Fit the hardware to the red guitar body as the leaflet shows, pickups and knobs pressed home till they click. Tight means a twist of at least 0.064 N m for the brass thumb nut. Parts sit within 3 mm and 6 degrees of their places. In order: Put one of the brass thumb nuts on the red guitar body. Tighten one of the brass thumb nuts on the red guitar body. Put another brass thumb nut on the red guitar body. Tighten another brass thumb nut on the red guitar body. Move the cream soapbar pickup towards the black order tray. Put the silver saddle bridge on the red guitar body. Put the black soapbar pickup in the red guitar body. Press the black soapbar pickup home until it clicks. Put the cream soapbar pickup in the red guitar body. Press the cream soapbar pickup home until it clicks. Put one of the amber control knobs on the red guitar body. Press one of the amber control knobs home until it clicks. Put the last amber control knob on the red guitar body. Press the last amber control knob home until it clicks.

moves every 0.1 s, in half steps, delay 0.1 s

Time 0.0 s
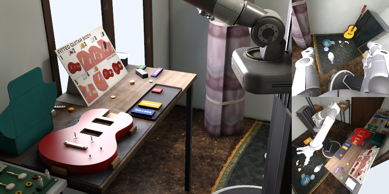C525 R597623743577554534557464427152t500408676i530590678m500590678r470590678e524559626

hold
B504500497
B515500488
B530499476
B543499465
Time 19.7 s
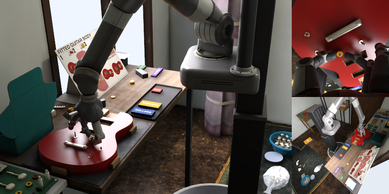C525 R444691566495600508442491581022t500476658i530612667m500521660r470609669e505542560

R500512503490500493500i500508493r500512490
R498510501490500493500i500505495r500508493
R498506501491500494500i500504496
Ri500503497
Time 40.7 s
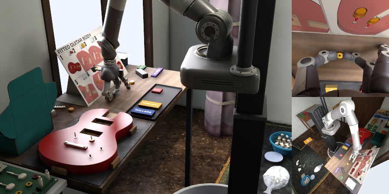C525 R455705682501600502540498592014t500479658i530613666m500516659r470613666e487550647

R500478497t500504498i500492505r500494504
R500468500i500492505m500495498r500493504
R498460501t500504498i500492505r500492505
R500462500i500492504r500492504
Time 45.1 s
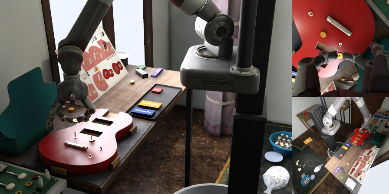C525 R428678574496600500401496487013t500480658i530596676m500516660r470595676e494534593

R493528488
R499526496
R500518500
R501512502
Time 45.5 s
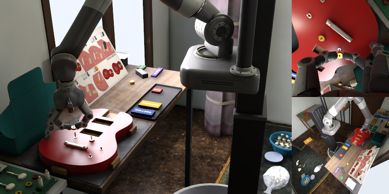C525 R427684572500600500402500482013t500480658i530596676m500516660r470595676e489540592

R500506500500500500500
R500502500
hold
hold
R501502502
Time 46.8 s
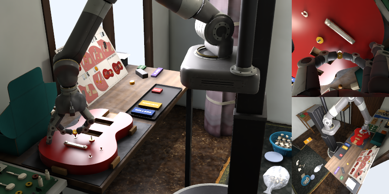C525 R427689572499600500402499482013t500480658i530596676m500516659r470595676e487543591

R502514499499498508500
R500518500497500510500
R497500500500500497500i500499501m500496500r500499500
R497496500i500501499m500495500r500502499
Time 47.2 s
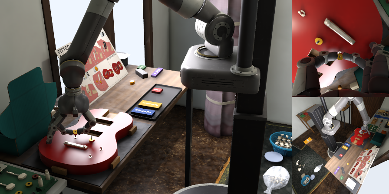C525 R428689572493600499402492482013t500480656i530596676m500516659r470595676e488541591

hold
hold
Rt500505498i500500501m500496498r500499500
hold
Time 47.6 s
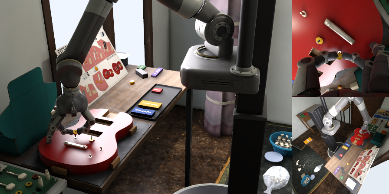C525 R428689572496600499402496481011t500480658i530596675m500515659r470597675e488542591

Rt500503499i500499501m500498499r500499500
Rt500501500i500499499m500500501r500501500
Rt500499500i500500499m500502501
Rt500497500m500503501r500501500
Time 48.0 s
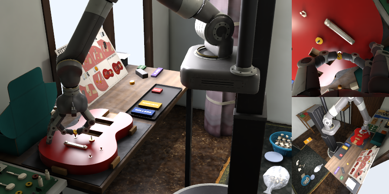C525 R428689572496600499402496481011t500480658i530595676m500514659r470596675e488542591

Rt500496500m500504501
Rt500496500m500504500
Ri500504498m500504500r500504498
Rt500499500i500514493m500503500r500515491
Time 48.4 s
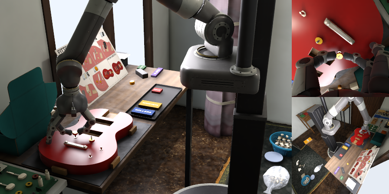C525 R427689572496600499402496481019t500476658i530596675m500519659r470597675e488542591

Ri500522488r500519489
Ri500519488r500519488
R501506502t500501500i500513490r500513490
R501520504499500496500i500505496r500508493
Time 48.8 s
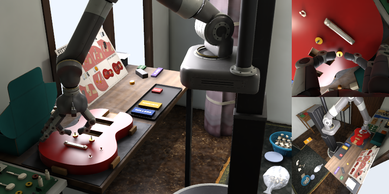C525 R427689572495600499402495481022t500475658i530617664m500521659r470618663e488542591

R499528506500500493500i500510492r500504496
R498520504501500494500m500501501r500503497
R500508500i500504496
Rr500503497
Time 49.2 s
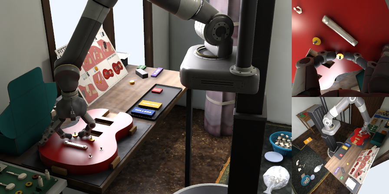C525 R427694573500600500402499481022t500476658i530624657m500521660r470619662e485546591

R502500499r500506495
Rr500507494
R500500500r500507493
Rr500504496
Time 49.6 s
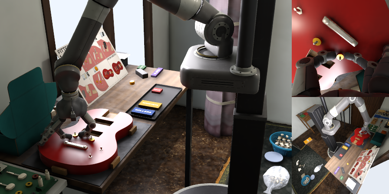C525 R428694573499600500402499481022t500476658i530624657m500521660r470623659e485546591

hold
R502500496r500503498
R504496482500502497500
R509494476
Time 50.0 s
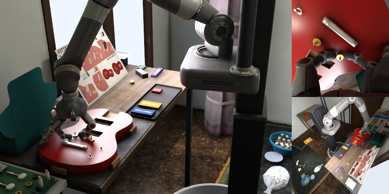C525 R428694572500600500402500482022t500476658i530624657m500521660r470623659e485546591

R518498484
R520500510
R504498545
R483500558
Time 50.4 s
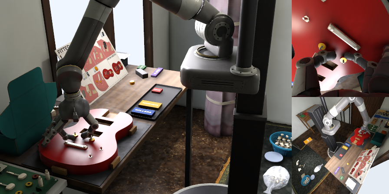C525 R431693571500600500402500482023t500476658i530624657m500523661r470624657e486545589

R467502540m500496498
R466502495m500495498
R487500450m500498499
R513500438
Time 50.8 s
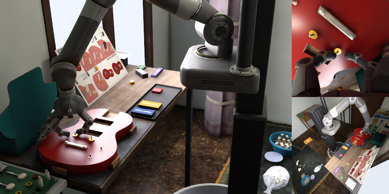C525 R425693576501600500402501482024t500475658i530624657m500521660r470625657e484547594

R529498458
R536502508
R514500552
R486498561
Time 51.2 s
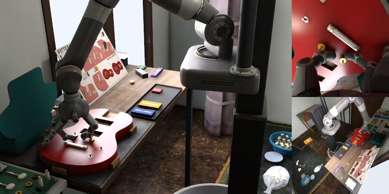C525 R431693571500600500402500482023t500476658i530624657m500522660r470625657e486545589

R467502540m500497499
R468502494m500496499
R487500450m500499500
R513500438
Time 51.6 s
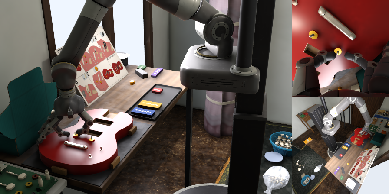C525 R425693576501600500402501482024t500475658i530624657m500522660r470625657e484547594

R529500458
R534502509
R516498551
R487498560
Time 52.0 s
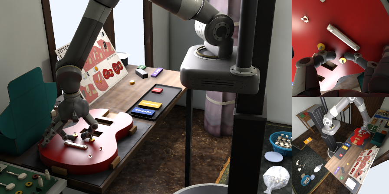C525 R431693571500600500402500482023t500476658i530624657m500522660r470625657e486545589

R468504537
R465502494m500495498
R485498451m500498499
R511498439m500499500
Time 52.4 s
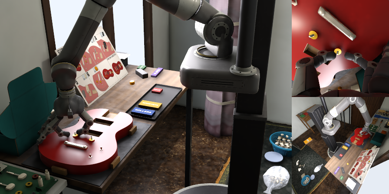C525 R425693576501600500402501482024t500474659i530624657m500521660r470625657e483547594

R530500460m500501500
R536504508
R516498551
R487498560
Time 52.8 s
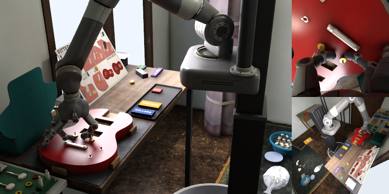C525 R431693571500600500402500482023t500476658i530624657m500523660r470625657e486545589

R468502537m500496499
R465502494m500495499
R485500451m500498500
R513500438
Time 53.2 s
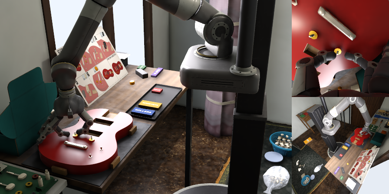C525 R425693576501600500402501483024t500474658i530624657m500522660r470625657e484547594

R529500458
R536502508
R516498551
R487498560
